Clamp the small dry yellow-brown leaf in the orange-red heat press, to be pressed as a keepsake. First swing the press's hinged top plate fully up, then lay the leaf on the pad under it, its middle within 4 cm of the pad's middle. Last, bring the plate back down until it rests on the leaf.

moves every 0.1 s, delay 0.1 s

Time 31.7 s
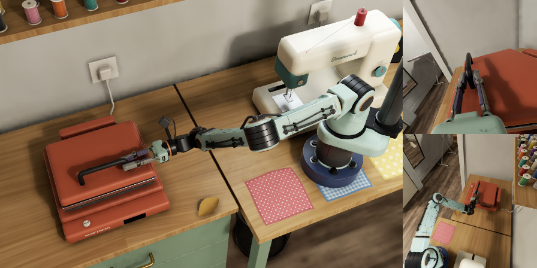C550 R451753437408504460460508591013e532705421

R494463516478500492500
R493463518478500492500
R492464521478501492500
R491467522478501492500
R491469524478501492500
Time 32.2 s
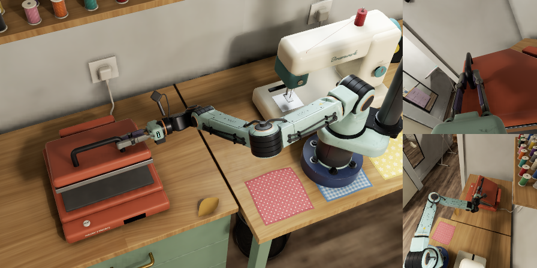C550 R449739443409504459464541584013e534706418

R490471526478500492500
R489473528478500492500
R489475530478500492500
R488477531478501492500
R488479532478501492500
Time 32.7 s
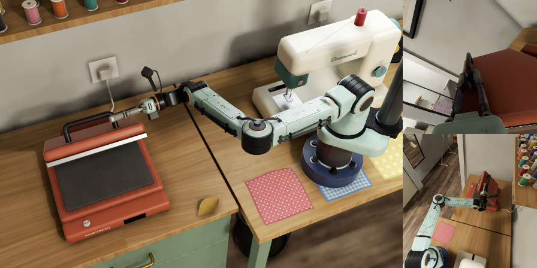C550 R444727454410503457471569566013e530710424

R487482534478501492500e485493536
R487484534478501492500
R487487535478501492500
R486490536478500492500
R486492536478500492500
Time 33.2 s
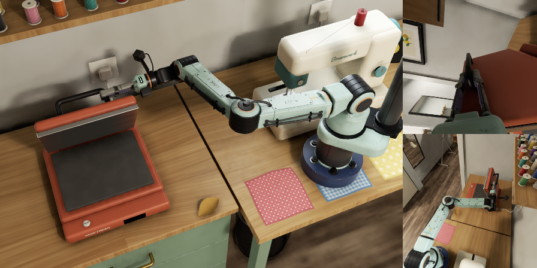C550 R438721468410502457483589541013e523709438

R486495537478500492500
R486498537478501492500
R486501537478501492500
R486504536478501491500
R487506534479501492500
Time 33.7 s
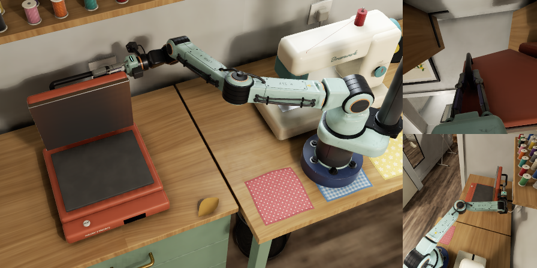C550 R432720483410500457495599511013e520705457

R489507531481500492500
R491507526484500494500
R493506520487500495500
R496504513491501497500
R498502507
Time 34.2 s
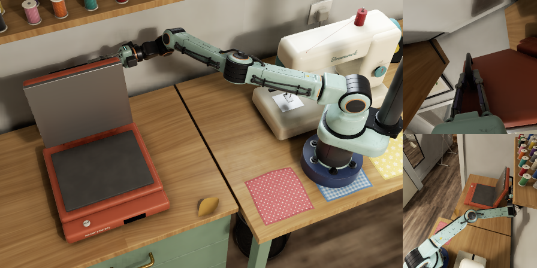C550 R427723494410500456506599486013e521707476

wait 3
R501501501500500500525
R502501502
hold
R503501503500501500500
R507502505499504498500
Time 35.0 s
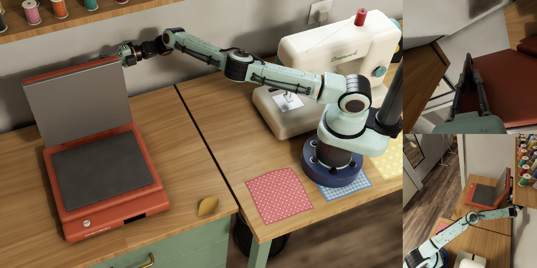C550 R426723495410499457507598484013e522708478

R514504508499507496500
R522511511498512493500
R529519515498516490500
R534528515497518487500
R536534512496518486524
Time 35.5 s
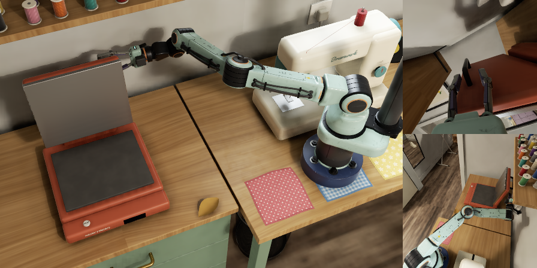C550 R434727499405507470513597480038e520704470

R535540505495517484500
R535543497494516483500
R536544486492514482500
R537543476490512482500
R537539465489510482500
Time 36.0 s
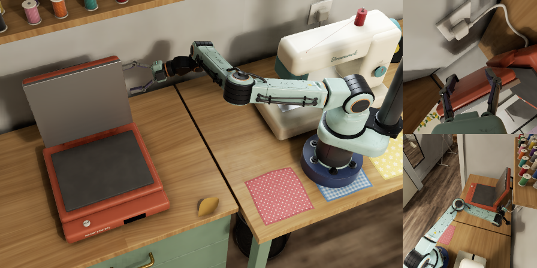C550 R449743500404527492529590468062e521703454

R537534457489508481500
R537528450488506481500
R537524446488505482500
R536519443488504483500
R535516441488503484500e523485456
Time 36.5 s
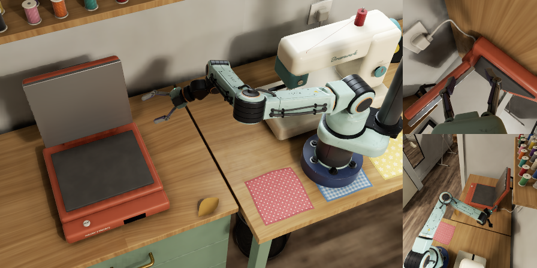C550 R465756482414550495546574451062e525699436

R535513441488501484500e525485459
R535511441488500484500e527485461
R535509440488500484500e529483464
R535508440488500484500e531483466
R536508440488499484500e532483470
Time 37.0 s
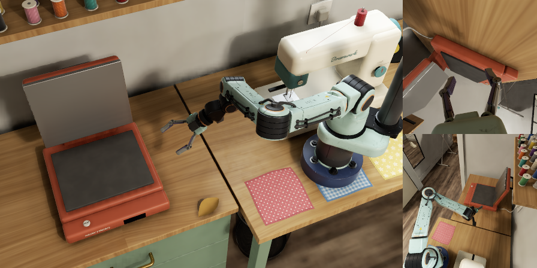C550 R481760458427567488559553439062e537693419

R536508441488499484500e532484474
R537509442487498483500e529485478
R537511444486498482500e526488483
R536514450486497481500e516492490
R532518457486497481500e506496497
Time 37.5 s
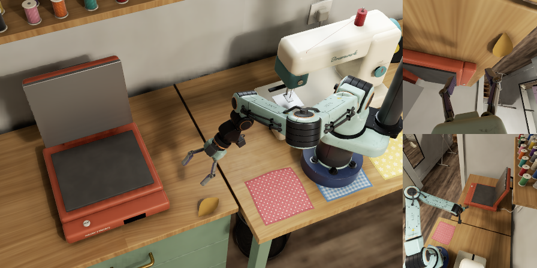C550 R497764435446580473570525433062e550686409

R524521470488497483500e493498507
R515521481490498486500e485498514
R507514491494498491500e486498514
R503507497
hold
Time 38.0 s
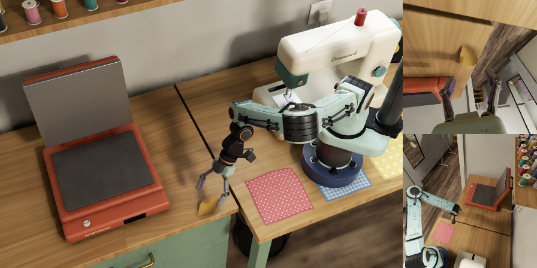C550 R505771424464585461575501434062e548685411

hold
hold
R499509500
R499517499
R499524499
R500525499
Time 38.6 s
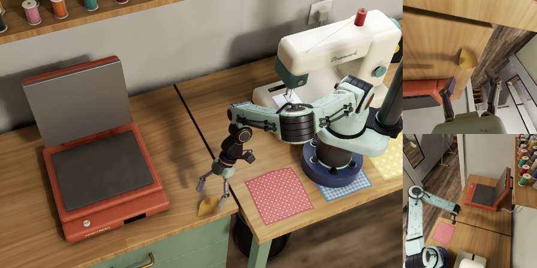C550 R505774424465585460575500434062e547687411

R500520499
R500514500
hold
hold
hold
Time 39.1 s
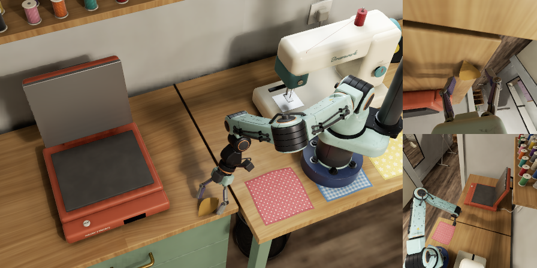C550 R505782424465585460575500434062e544693411

R500500499500500500475
hold
hold
R500500500
hold
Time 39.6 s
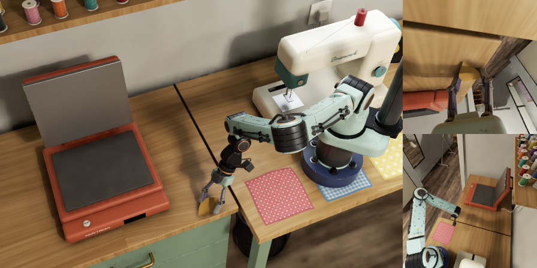C550 R505782424465585460575500434039e544693411

hold
R500499500500500500497
R500492500
R500484500
R500477500e508482501
R500475500e509481501
R501482500e507487501
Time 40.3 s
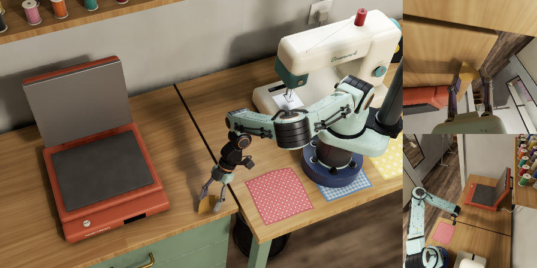C550 R505778424465585460575500434040e546689411

R500490500e503493501
hold
hold
hold
R491495504
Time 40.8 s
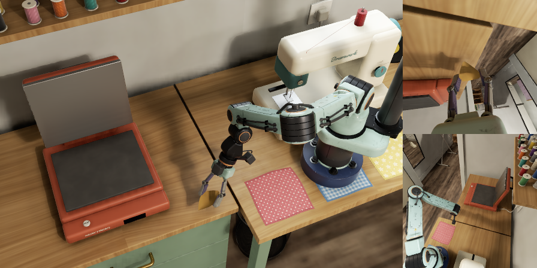C550 R505773424465585460575500434040e547686411

R480490509500501499500
R463485515501503499500
R452482519501504498500e483499520
R444481521501504499500e479503523
R441481522500504499500e476506527
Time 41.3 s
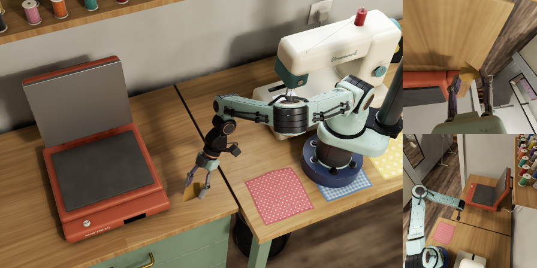C550 R493768428465586462573500432040e544684415

R440484521500505500500
R439487520499506500500
R437491519499508501500
R437494519498509501500
R436498519499512502500
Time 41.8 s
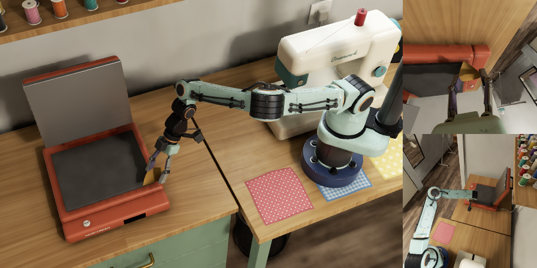C550 R467762436463586465568499426040e533688428

R437502520499515502500
R439505520499519502500
R443508521500521502500
R453509518500521502500
R465510515500519501500
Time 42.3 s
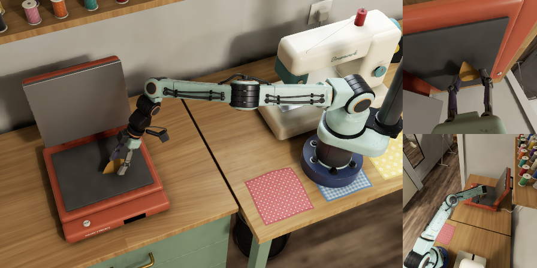C550 R441764444454585474549499413040e523698444

R479509509500515501500
R488509505500510500500
R495508502501506500500
R498507501500503500516
hold
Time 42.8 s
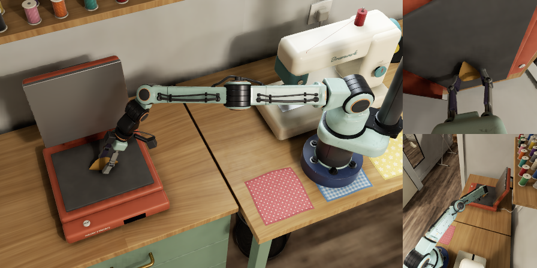C550 R434767447450585483532500405040e520707452

hold
hold
hold
hold
R501497500503497502500
R504493501505495504500
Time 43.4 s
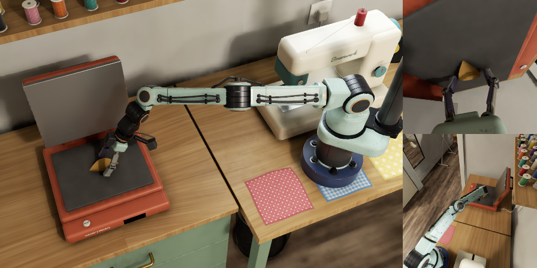C550 R434768447450585483532500405056e520707452

R511485503509491506500e508480464
R520479507512488508500
R528473512514486510500
R535471517515486512482
R540471525515486513500
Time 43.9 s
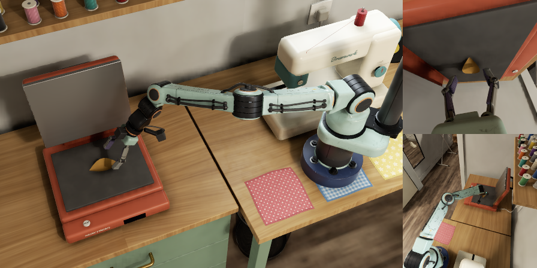C550 R440761449443581487545517412056e525699439

R542473531515487513500
R541474539515487513500
R538476546515488513500e506487498
R532477553515489514500e498492512
R525479558515489515500e491495525
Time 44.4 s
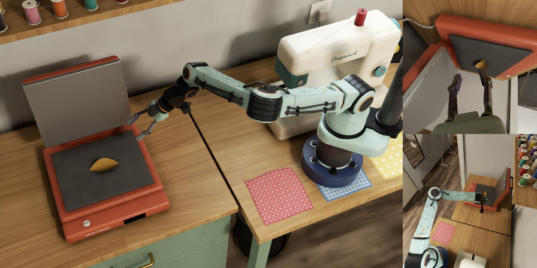C550 R456749465429570490554544428038e532689428

R515480562514490516500e486497539
R506481563513490517500
R496481561513490517500e486497559
R487481556512490518500e489499561
R479479548512490518500e492504556
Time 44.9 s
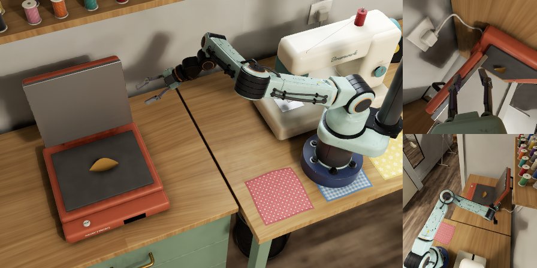C550 R459741490416553490549569447038e526688444

R473478538511489519500
R468478526510489519500
R465478516509488519500
R464478505508488519500
R464478497508487518500
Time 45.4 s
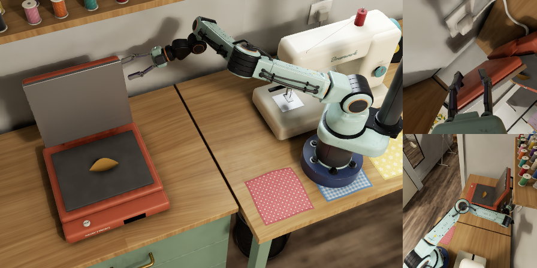C550 R447732503406530481535587465038e523691465

R464480489508487518500
R465483485508486518500
R468487483507487516500
R473491484506489514500
R478494487505491511500
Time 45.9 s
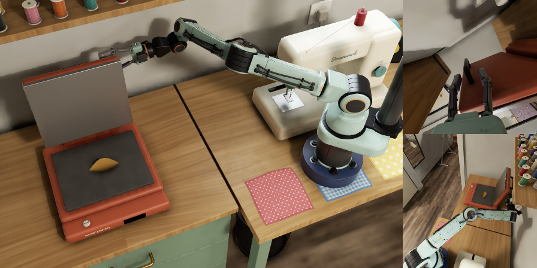C550 R433724498407508465516596479038e522698476

R483497490503493509500
R488498493502495506500
R493500495501497504500
R496499497
hold
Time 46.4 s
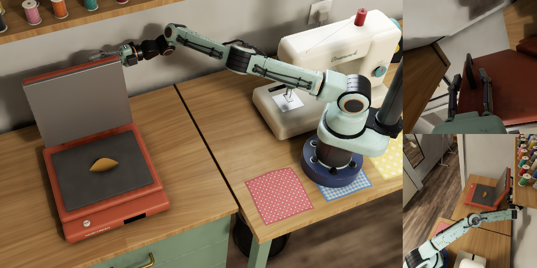C550 R427723495410500457507598484038e523705482

hold
R500500500500500500462
hold
hold
hold
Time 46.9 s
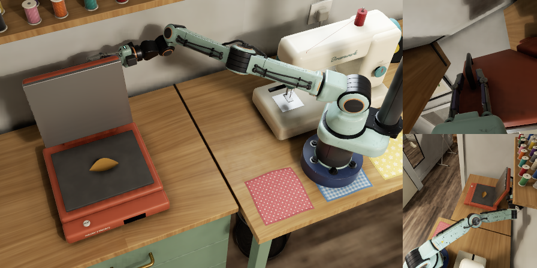C550 R427723495410499457507598484018e523706482

hold
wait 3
R502498494504500502500
R505495486509500503500
R509493476515500506500
R511492470519500507500
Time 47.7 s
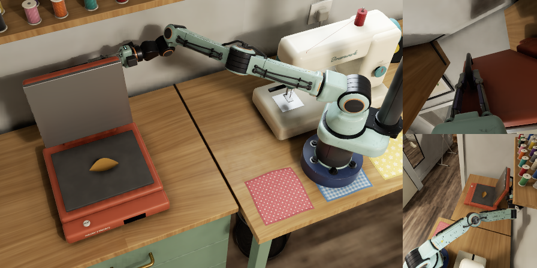C550 R427722493410499457505599488013e522704480

R513493465521500508500
R514495464522499508500
R514498463522499508500
R514500463522499508500
R514503463522500508500
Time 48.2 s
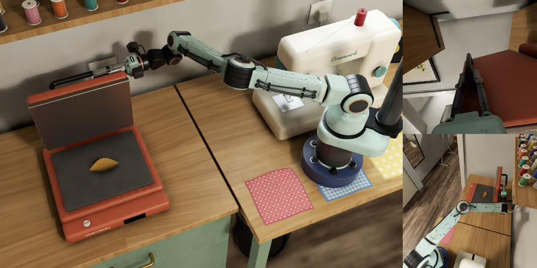C550 R433719480410500457492598517013e521699461

R514506463522500508500
R514509464522500508500
R513511464522499508500
R513514465522499508500
R512516466522500508500
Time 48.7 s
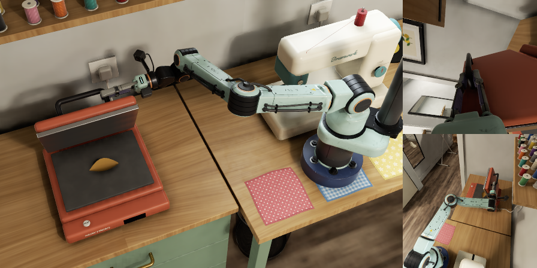C550 R440722465409502458479586547013e523701442

R512519468522500508500
R512521469522500508500
R511524470522500508500
R510526472522500508500
R510528474522500508500
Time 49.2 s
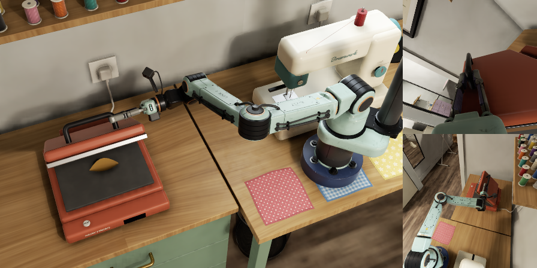C550 R445730451409502459469562572013e529703427

R509530475522500508500
R508531478522500508500
R507532480521500508500
R506530483519500507500
R505527487517500506500
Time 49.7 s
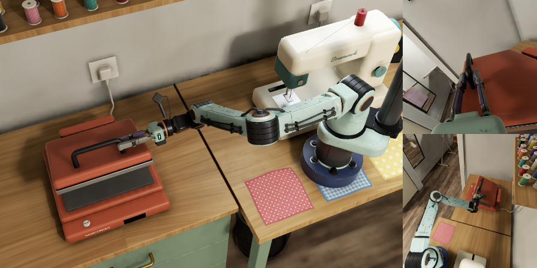C550 R450742441409503460462531587013e532701422

R503521491513500504500
R502515494509500503500
R501508496505500502500
hold
hold
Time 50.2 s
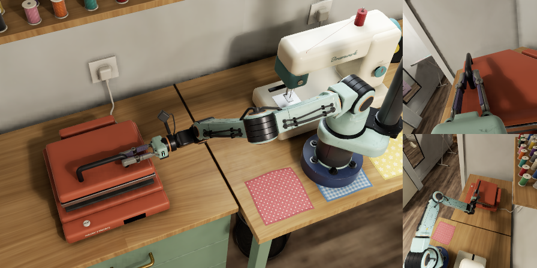C550 R451751438408503460461511591013e531702423

hold
R500499500500500500532
hold
R500498500
R501497500
R503491502
